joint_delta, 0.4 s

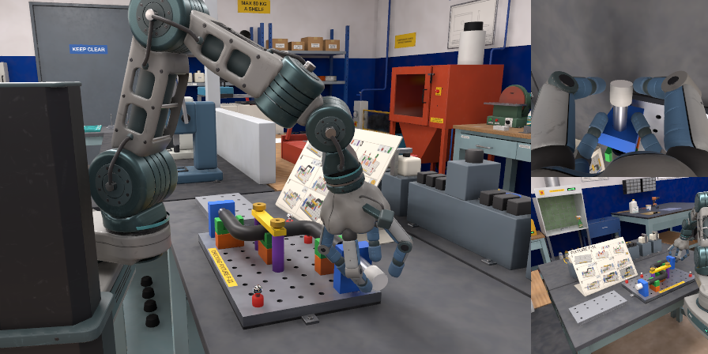R joints 117 -3 11 119 -17 35 -161, -98 -538 91, 12 -32 -94, 54 81 -21, 59, tips 0 -39 158, 39 0 157, 0 39 157, -39 0 157. Torso joints 579. Base. Camera -761 -294 401, 97 -10 -22, -11 -99 -1

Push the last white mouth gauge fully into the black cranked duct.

R522512538455441531509501t500500500i500500500m500501500r500500500 B500500500
